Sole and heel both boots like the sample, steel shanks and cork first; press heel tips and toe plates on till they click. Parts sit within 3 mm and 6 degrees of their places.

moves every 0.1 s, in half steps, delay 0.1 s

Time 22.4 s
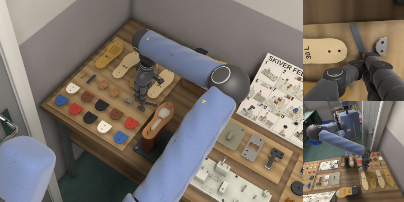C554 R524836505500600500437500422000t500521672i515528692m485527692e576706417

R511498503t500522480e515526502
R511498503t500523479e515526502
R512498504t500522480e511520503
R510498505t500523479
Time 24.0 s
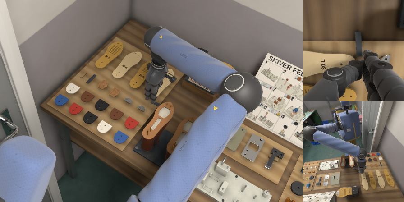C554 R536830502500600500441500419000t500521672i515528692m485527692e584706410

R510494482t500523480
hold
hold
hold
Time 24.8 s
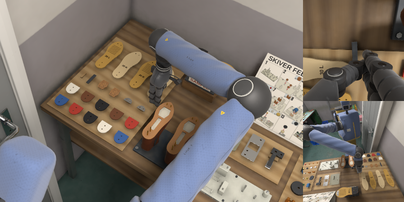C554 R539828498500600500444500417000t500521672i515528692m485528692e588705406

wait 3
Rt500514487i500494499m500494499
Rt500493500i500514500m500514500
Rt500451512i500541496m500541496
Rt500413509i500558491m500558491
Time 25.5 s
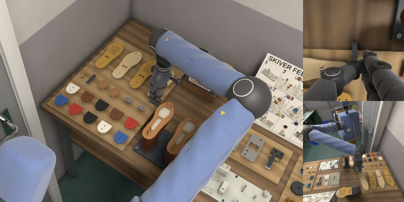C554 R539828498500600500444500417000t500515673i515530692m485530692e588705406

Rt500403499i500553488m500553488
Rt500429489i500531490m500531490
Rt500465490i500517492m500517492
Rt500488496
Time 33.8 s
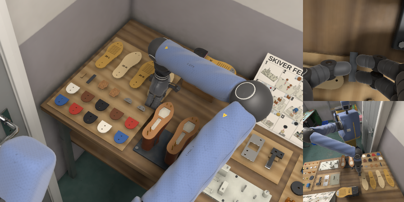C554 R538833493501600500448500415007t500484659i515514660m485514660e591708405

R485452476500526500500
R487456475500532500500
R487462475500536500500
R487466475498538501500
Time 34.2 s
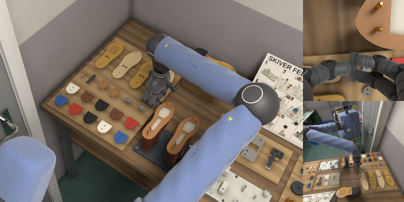C554 R536825488501600501432501426007t500484659i515514660m485514660e593706401

R485466476498538501500e504492488
R485466476499538498500
R487466475499540498500
R487468475500540500500e509492485
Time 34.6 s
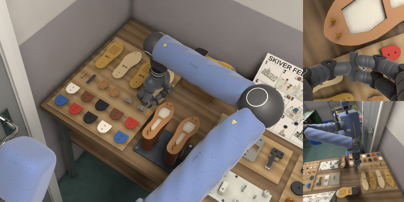C554 R534818483501600500414501450007t500484659i515514660m485514660e594703398

R489470474500538500500e499470479
R489472471498536501500e496466479
R490472469498538501500e507482477
R493476466500538500500
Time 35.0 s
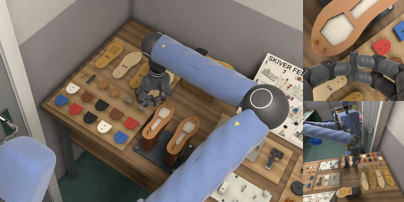C554 R532812477500600500403500477007t500484659i515514660m485514660e594698393

R497482464500538500500
R498486463500538500500
R502488461500538500500e516496473
R502492458500538500500e508476467
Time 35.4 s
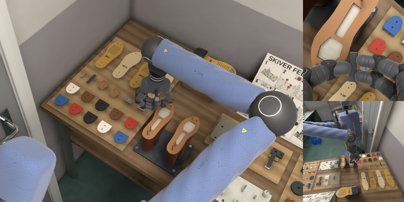C554 R532809469501600501400501507007t500484659i515514660m485514660e598697388

R502494458500538500500e510482468
R503496460498538501500e518500472
R505502459498536501500
R503504460500532500500
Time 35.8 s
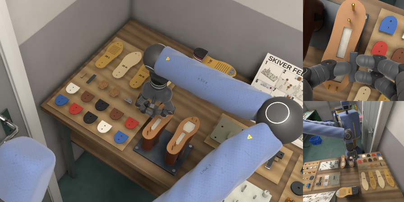C554 R533809459500600501408500538007t500484659i515514660m485514660e602694379

R500504462500526500500
R499504468498520501500
R499504475498514501500
R497504480500508500500
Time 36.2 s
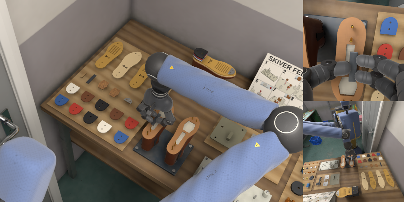C554 R534810453500600500415500552007t500484659i515514660m485514660e605696376

R497500488
hold
hold
hold
R499500498
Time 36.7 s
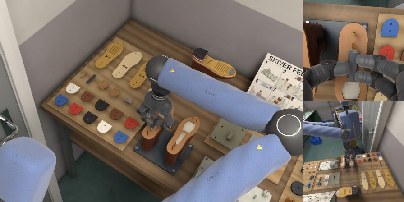C554 R534811451500600501416500554007t500484659i515514660m485514660e607697375

R501502497
R500504496
R498506497
R497504499
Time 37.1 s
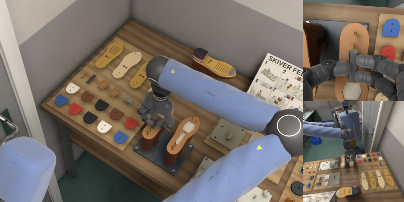C554 R534812451500600500416500554007t500484659i515514660m485514660e607698375

R497500499
hold
hold
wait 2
R499498498500498500500e499498498
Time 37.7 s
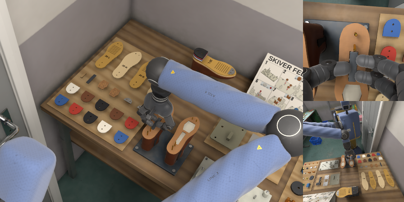C554 R534813451500600500416500554007t500484659i515514660m485514660e607698375

hold
R497496499500498500500
hold
hold
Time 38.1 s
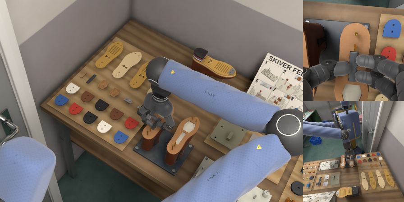C554 R534813451500600500415500553007t500484659i515514660m485514660e607697375

hold
Rt500503499i500498499m500497499
Rt500500499i500499500m500499500
Rt500498500i500502500m500502500
Rt500497500i500503500m500503500
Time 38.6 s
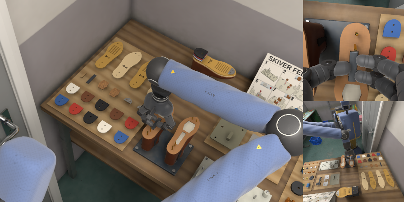C554 R534813451500600500415500553007t500484659i515514660m485513660e607697375

Rt500496500i500504500m500504500
Ri500503500m500503500
Rt500499500m500502500
hold
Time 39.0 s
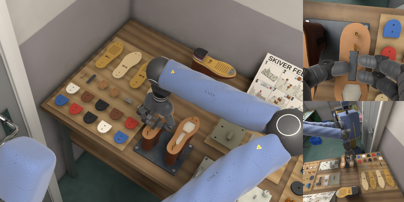C554 R534813451500600500415500553015t500480659i515518660m485518660e607697375

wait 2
R497490499t500498500i500502500m500502500
R494482501
R485476510i500502500
R477474519
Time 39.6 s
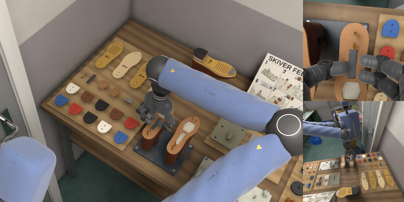C554 R533810452500600500415500553018t500479659i515519660m485519660e606696375

R466476533
R456482546
R445496555e450492564
R436508563e446496572
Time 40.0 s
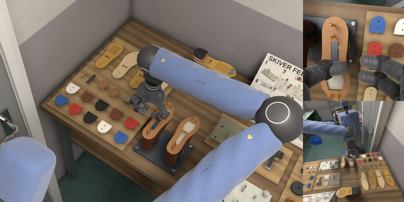C554 R526807460500600500415500553019t500479659i515520660m485520660e600694382

R432518568e444506577
R433524570e443514578
R433528570e442520576
R433528570e440524575
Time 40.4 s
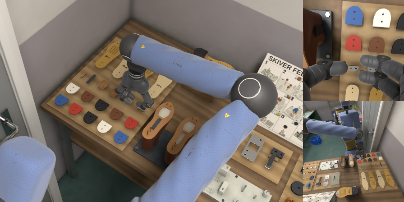C554 R509812477500600499415501553019t500479659i515520660m485520660e583694403

R433528570e437524572
R432528568
R432528568
R433528570
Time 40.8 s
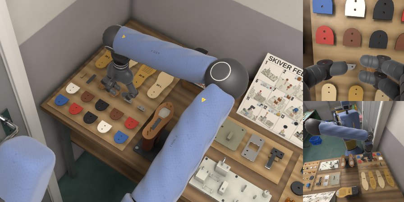C554 R496818490500600499415500553019t500479659i515520660m485520660e571698415

R431528571502502499500e425528561
R430528569e420526557
R430528569e422534556
R435526569e422538553
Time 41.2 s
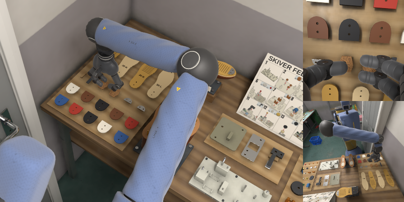C554 R479826508501600499415501553019t500479659i515520660m485520660e549705431

R437526565e424536548
R443524559e427534541
R452520548e437530532
R462514538
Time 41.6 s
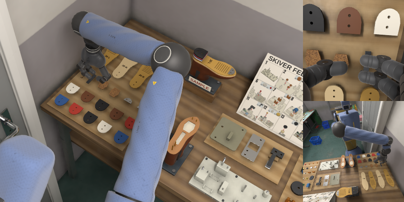C554 R467832521501600499415501553019t500479659i515520660m485520660e533712440

R474508526
R485504514
R494500506
R497498502
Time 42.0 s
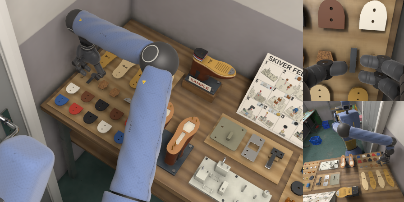C554 R463833526500600500415501553019t500479659i515520660m485520660e528714442

hold
hold
R499502498
R500508500
R500518500
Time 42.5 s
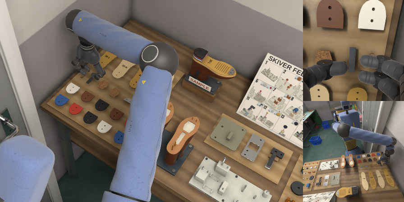C554 R463834526500600500415500553019t500479659i515520660m485520660e528714442

R501526502498500501500
R501528502
R500524500
R499514498
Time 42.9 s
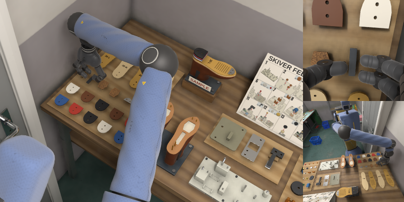C554 R464840526500600499415500553019t500479659i515520660m485520660e528719444

R499504498
hold
hold
Rt500505500i500496500m500496500
Rt500506500i500495500m500495500
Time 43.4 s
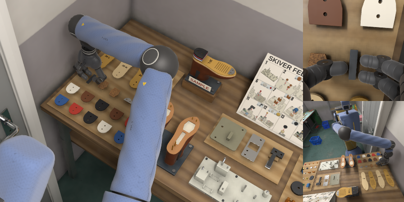C554 R464841526500600499415500553019t500479659i515520660m485520660e528719444

Ri500495500m500495500
Rt500504500i500495500m500495500
Rt500503500i500495500m500495500
Rt500500499i500495500m500498500
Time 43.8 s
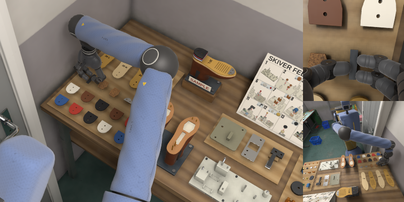C554 R464841526500600499415500553007t500485659i515514660m485514660e528719444

Ri500499499m500499499
Rt500503497i500498498m500497498
Rt500506496i500497497m500496497
hold
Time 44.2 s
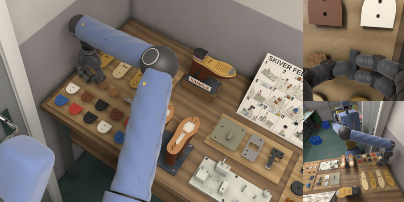C554 R464841526500600499415500553007t500484659i515513660m485513660e528719444

Rt500507497i500495498m500495498
R498490497
R500480496
R506468491i500495497m500494497e505478490
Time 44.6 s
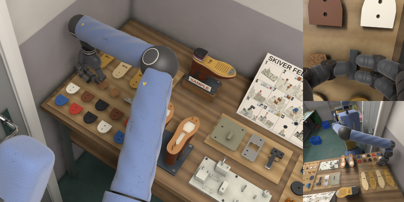C554 R464840526500600499415500553006t500484659i515513661m485513661e529718444

R514456484
R525448472
R537446461
R551448449
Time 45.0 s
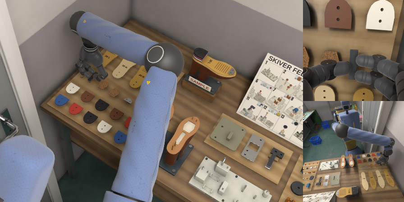C554 R469831522500600500415500553006t500484659i515513661m485513661e536710438

R559452440
R565462434e577470454
R570468431e577470450
R569470429e578474447
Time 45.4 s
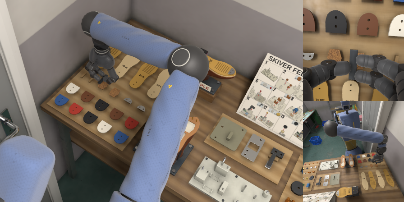C554 R482822508500600500415500553006t500484659i515513661m485513661e554702427

R571470428e578478444
R572470427e576482441
R572470430e572484438
R570474431e570486438
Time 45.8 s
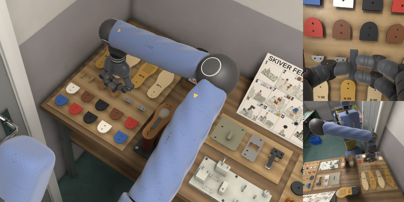C554 R497816495500600500415500553006t500484659i515513661m485513661e568698417

R572474430e569486433
R572478427499500498500e568492432
R572482427e567496430
R572486427e566500428
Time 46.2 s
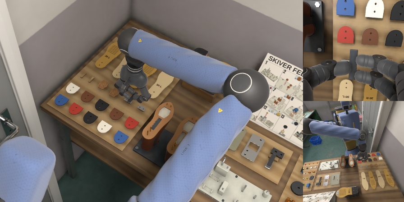C554 R513811479500600500415500553006t500484659i515513661m485513661e584694401

R572490427e563504428
R574494426e563508423
R572496427e560512423
R572498427e559516421
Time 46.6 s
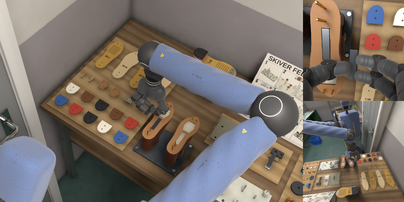C554 R530810463500600500415500553006t500484659i515513661m485513661e600694384

R572498427e555520421
R568496432e550520422
R562496438e543520426
R552498447
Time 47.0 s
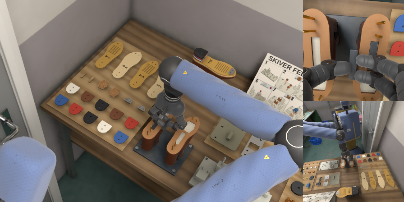C554 R546810448500600500415500553006t500484659i515513660m485513661e612698365

R537498458
R525496473498502497500
R514496484
R505498492499500498500
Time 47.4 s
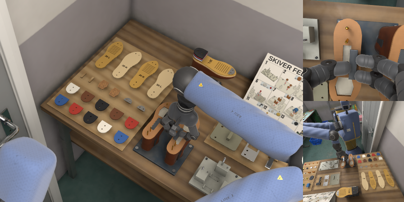C554 R556810439500600500416500554006t500484659i515513660m485513661e619702353

hold
hold
hold
R498498497
R500502496i500494497m500495498
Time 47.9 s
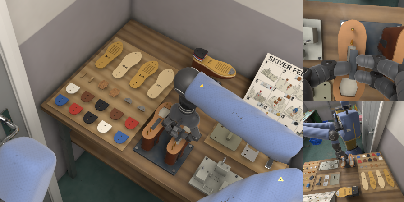C554 R557810437501600500416501554006t500484659i515513660m485513661e619702352

R501504494
R501504494500502500500
R500506496
R498506497
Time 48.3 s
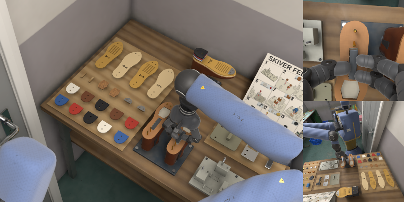C554 R558812437501600500416501554006t500484659i515513661m485513661e620703352

R497504499
R497500499
hold
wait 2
R498498501
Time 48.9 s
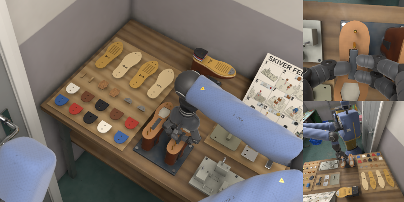C554 R558812437501600500416501554006t500484659i515513661m485513661e620704352

hold
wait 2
Rt500503498i500497498m500498499
Rt500500499i500499500m500499500
Rt500498500i500502500m500502500
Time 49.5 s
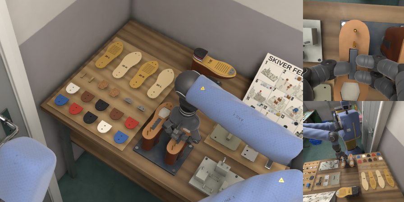C554 R558813437501600500416501554006t500484659i515513660m485513661e620704352

Rt500497500i500503500m500503500
Rt500497500i500504500m500504500
Ri500503500m500503500
hold
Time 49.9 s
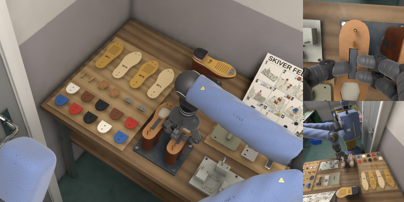C554 R558813437501600500416501554012t500481659i515516661m485516661e620704352

Rt500499500
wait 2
R497488499t500493500i500508500m500508500
R494480501t500487500i500513500m500514500e495490496
R487472510t500489500
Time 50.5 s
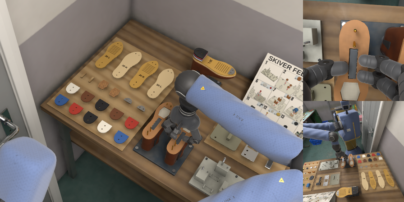C554 R558812437501600500416501554017t500479659i515519661m485519661e620703352

R479466520m500507499
R468462532
R458464543e460454539
R447470554e445440551
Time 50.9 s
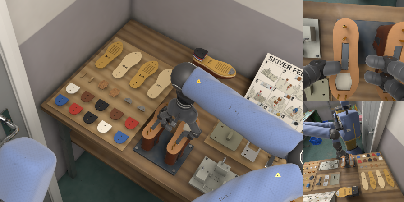C554 R553805443501600500416501554040t500468659i515530661m485530660e613695358

R437478565e445456563
R431490571e449478574
R432500573e454492578
R432506573503498501500e454500578
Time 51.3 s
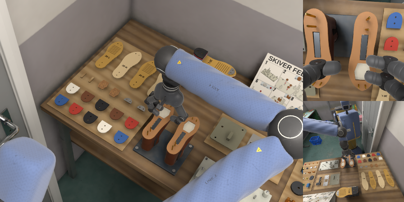C554 R541801455501600499416501554040t500468659i515530661m485530660e603688370

R433514570e453506576
R432522568e453512579
R434528567e453518579
R437538565e453526576
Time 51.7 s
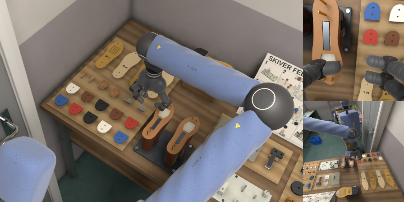C554 R526805471501600499416501554040t500468659i515530661m485530660e590687389

R440544566e461544578
R440548566
R440550563
R439550561
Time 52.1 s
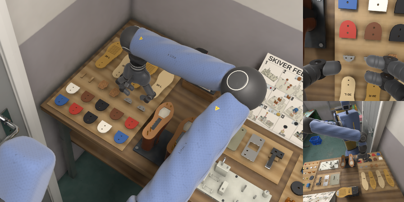C554 R513814486501600499416501554040t500468659i515530661m485530660e579694406

R439548561503498501500
R443546559e447538559
R448542553e450534552
R456534544503500501500e458532543
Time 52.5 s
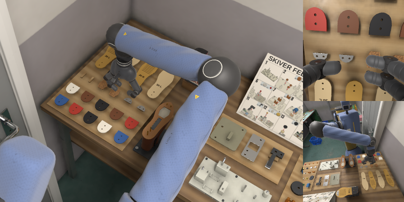C554 R500826500501600499415501553040t500468659i515530661m485530660e566702421

R467526534e468526532
R479516523
R487508513
R493504504
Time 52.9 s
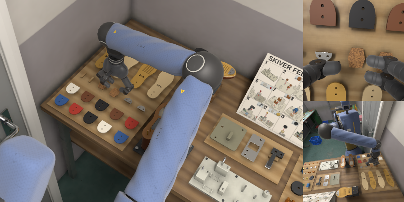C554 R492832508500600500415500553040t500468659i515530661m485530660e557708429

hold
hold
hold
R496502498
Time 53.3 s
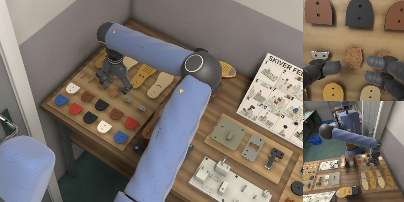C554 R492833509500600500415500553040t500468659i515530661m485530660e557708429

R496508498
R498518497498500501500
R499526498
R499528498
